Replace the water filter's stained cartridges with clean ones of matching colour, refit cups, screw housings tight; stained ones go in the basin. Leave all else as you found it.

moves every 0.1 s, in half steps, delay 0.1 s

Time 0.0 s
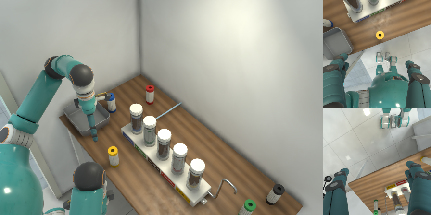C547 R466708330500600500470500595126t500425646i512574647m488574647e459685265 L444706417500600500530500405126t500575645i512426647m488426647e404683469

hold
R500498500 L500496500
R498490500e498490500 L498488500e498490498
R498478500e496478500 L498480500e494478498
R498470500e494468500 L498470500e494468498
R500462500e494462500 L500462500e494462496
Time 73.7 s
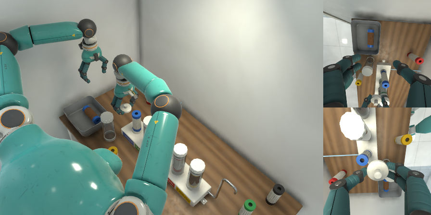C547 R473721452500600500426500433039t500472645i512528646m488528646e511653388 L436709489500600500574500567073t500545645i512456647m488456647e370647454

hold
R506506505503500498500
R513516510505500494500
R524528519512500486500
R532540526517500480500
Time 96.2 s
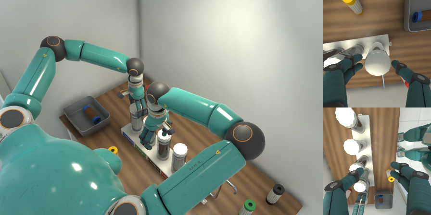C547 R505707400500600500426500433062t500460646i512538647m488538647e557635348 L483731459500600500440500580066t500542646i512459647m488459647e410654460

L500500500500426500500e503490498
L500500500499458498500
hold
hold
hold
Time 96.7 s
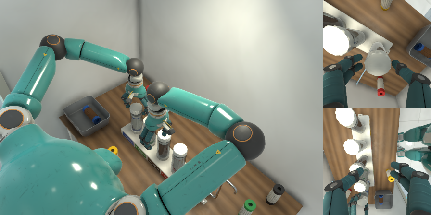C547 R505707400500600500426500433062t500460646i512538647m488538647e557635348 L483731459500600500407500537066t500542646i512459647m488459647e410652459

L498498501t500492500i500508500m500508500
L498498504501502502500t500488500i500512500m500512500
L498498504501504502500t500488500i500512500m500512500
L497498502500506500500t500495499i500504500m500504500
L497498502500512500500t500479493i500516496m500514496
L497500502500522500500t500463484i500530490m500528491
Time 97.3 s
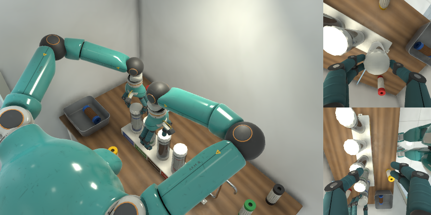C547 R506707400500600500426500433062t500460646i512538647m488538647e557635348 L482731460500600500408500539051t500534646i512466647m488467647e410652459

L498500501500542500500t500459480i500536487m500534488
L498498501498564501500t500461482i500535488m500532489
L499498498500586503500t500460482i500537487m500534488
L499498498501604502500t500462482
L497498500501614502500t500462483i500536488m500533489
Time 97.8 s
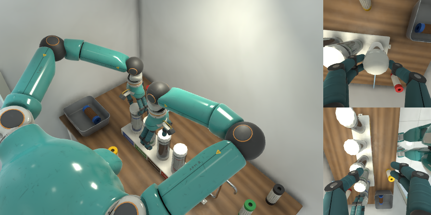C547 R506707400500600500426500433062t500460646i512538647m488538647e557635348 L483731460500600500437500578047t500531645i512466647m488468646e409654460

L496500498501614502500t500463483i500535488e498502501
L494500499501614502500t500463484m500532489
L494498499501616502500
L493498500502616503500
L493500500502614503500
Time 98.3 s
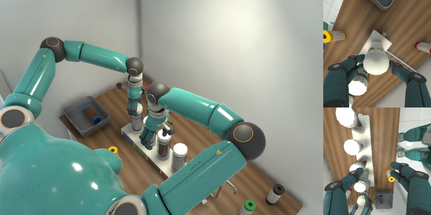C547 R506707400500600500426500433062t500460646i512538647m488538647e557635348 L483731460501600500539500592047t500531645i512466647m488468646e409656460

L491500502501614502500
L492500503501614502500e494500499
L492500503501614502500
L494500505501614502500t500463484i500533489m500530490
L494500505501614502500
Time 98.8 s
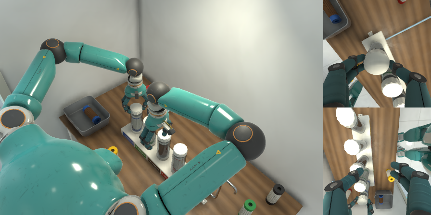C547 R506706400500600500426500433062t500460646i512538647m488538647e557635348 L483731459501600500600499509047t500532645i512467647m488468646e409657460

L495500506501616502500
L495500506501614502500
L496500505501614502500e498500501
L498500507501614502500
L499498506501614502500
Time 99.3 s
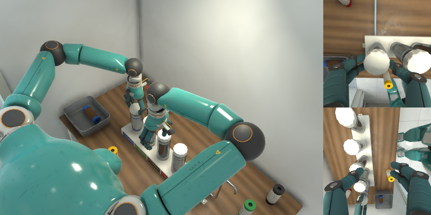C547 R505707400500600500426500433062t500460646i512538647m488538647e557635348 L482731459501600500555499416047t500532645i512467647m488469646e408659461

L499498506501614502500
L500500503500614500500
L500500503500614500500
L501498502501614502500e502498499
L500500500501614502500
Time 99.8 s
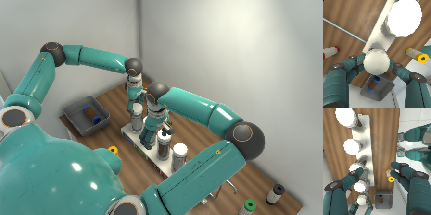C547 R505707400500600500426500433062t500460646i512538647m488538647e557635348 L482731460500600499452499412047t500532645i512467647m488469646e408661461

L502500499500612500500
L502498499500596500500
L500498497500574500500
L500498497500542500500
hold
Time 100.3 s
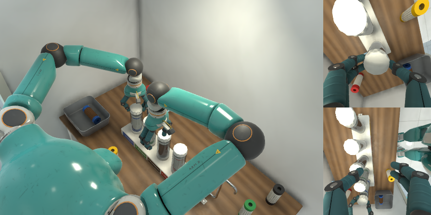C547 R505707401500600500426500433062t500460646i512538647m488538647e557635348 L482731460500600500401500485047t500532645i512467647m488468646e408662461

hold
Lt500471490i500526492m500523493
L500498500500496500500t500490498i500509499m500508499
L501500502500492500500t500501500i500499500m500499500
L500500503500484500500t500502500i500498500m500498500
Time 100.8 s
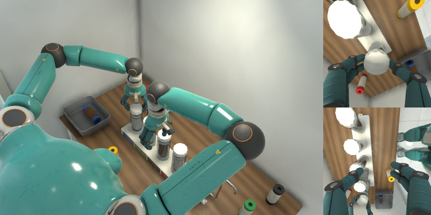C547 R505707400500600500426500433062t500460646i512538647m488538647e557635348 L482731460500600500401500490048t500533645i512466647m488468647e408662461

L500500503500462500500t500503500i500497500m500497500
L500500503500436500500t500503500i500496500m500496500e502492499
L500500500500410500500t500508500i500493500m500493500
L500500500502392499500i500495500
L500502500500386497500t500505500
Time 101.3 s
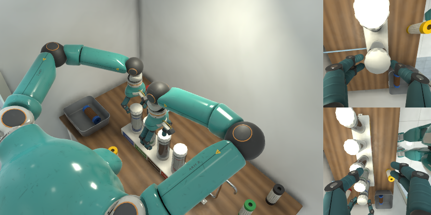C547 R505707400500600500426500433062t500460646i512538647m488538647e557635348 L482731461500600500422500438061t500539645i512460647m488462647e408661461

L500500500499384498500
L500498500500386500500e502490499
L500498500500386500500
L500500500502386499500
L500500500502384499500
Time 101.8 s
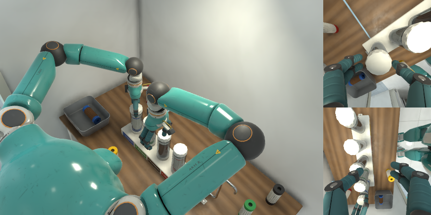C547 R506707400500600500426500433062t500460646i512538647m488538647e557635348 L482731460500600500519500402066t500542645i512459647m488460647e408660461

L500500500500384497500e500490500
L500500500499386498500
L500500500500386500500
L500498500502384499500
L500500500502384499500
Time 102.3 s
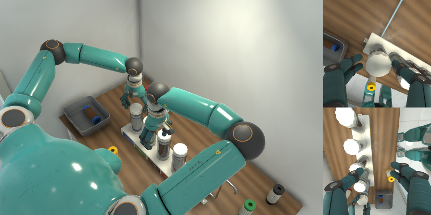C547 R505707400500600500426500433062t500460646i512538647m488538647e557635348 L482731461500600500596500471066t500542645i512459647m488459647e408659461

L500500500500386500500
L502500499499386498500e503488498
L500500500500384497500
L500498500502384499500
L500500500500386500500
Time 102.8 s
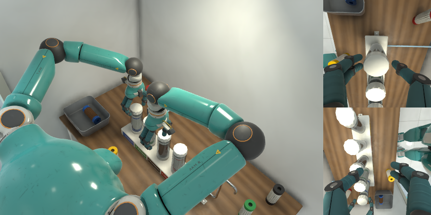C547 R506707400500600500426500433062t500460646i512538647m488538647e557635348 L482731461501600501569499572066t500542645i512459647m488459647e408656460

L500500500499386498500
L500500500499386498500
L500500500500384500500e505488496
L500500500500384500500
L500500500502384499500
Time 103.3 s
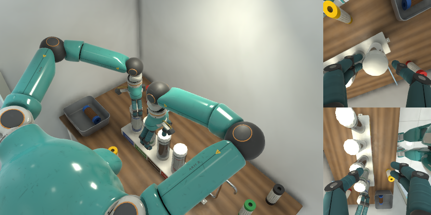C547 R505706400500600500426500433062t500460646i512538647m488538647e557635348 L482731460500600500469500595066t500542645i512459647m488459647e409655460

L498502501500388500500
L500500500499404498500
L500500500500426500500
L500500500500458500500
hold
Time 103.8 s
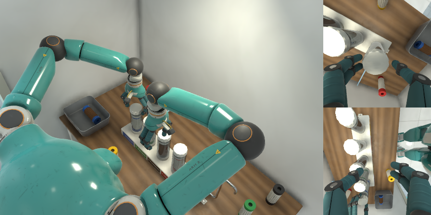C547 R505707400500600500426500433062t500460646i512538647m488538647e557635348 L482731460499600500407499537066t500542645i512459647m488459647e410653460

hold
L500498500t500496501i500504500m500504500
L499498498502504499500t500488501i500512500m500512500
Lt500488500m500512500
L500498500500506500500t500495499i500504499m500504499
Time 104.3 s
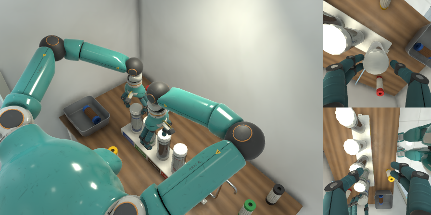C547 R505707400500600500426500433062t500460646i512538647m488538647e557635348 L482731460500600500407500537054t500536646i512464647m488465647e409653460

L500500500500512500500t500485495i500513497m500512497
L497500500500522500500t500469488i500526493m500524493e500494500
L497498500500542500500t500458480i500535488m500534488
L499498498500564500500t500460481i500535488
L499498498498588501500t500458479i500539486m500537487
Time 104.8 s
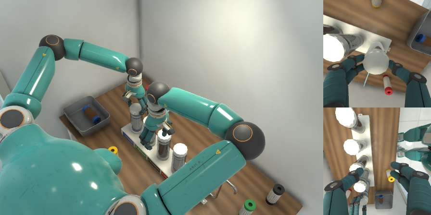C547 R506707400500600500426500433062t500460646i512538647m488538647e557635348 L482731460501600500419500559047t500531644i512466646m488468646e409653460

L498498497500606503500t500459480m500536487
L496498498501614502500i500538486
L496498498501614502500t500460481i500537487m500535488
L494498499500616503500e500502500
L493498500500616503500
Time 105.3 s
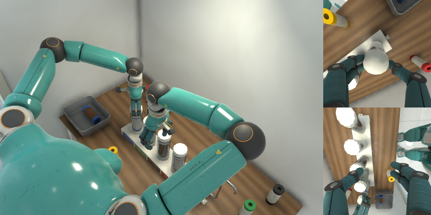C547 R506707400500600500426500433062t500460646i512538647m488538647e557635348 L483731460501600499505500600046t500531644i512466646m488468646e409656460

L493500500501616502500t500461482i500536487m500534488
L491500502501614502500
L492498503501614502500
L491498504502614503500
L492500506501616502500e496500501
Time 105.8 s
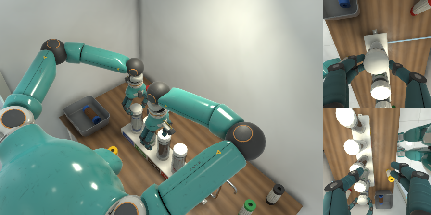C547 R506707400500600500426500433062t500460646i512538647m488538647e557635348 L483732459500600499591500542046t500531644i512466646m488468646e409658461

L492500506501616502500
L493498508501614502500
L494498509501614502500i500535488m500532489
L494498509501616502500
L497498510503614500500t500461483i500534488
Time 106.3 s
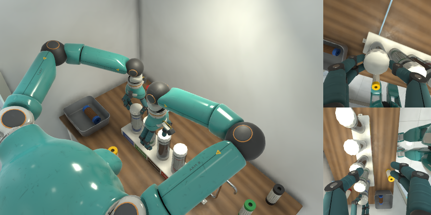C547 R505707400500600500426500433062t500460646i512538647m488538647e557635348 L482732459500600499579500439046t500531644i512467646m488469646e409659461

L497500510503614500500e497500500
L499498508500614500500t500462483e497498500
L499498508501614502500m500531489
L500500507503616500500
L502498506500616500500
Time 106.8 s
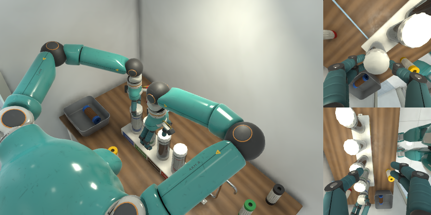C547 R505707400500600500426500433062t500460646i512538647m488538647e557635348 L482732459500600500484500401047t500532644i512467646m488469646e408660461

L502498506500614500500
L502498503500614500500
L502498503500612500500e500498500
L501498502502596499500
L501498502502574499500
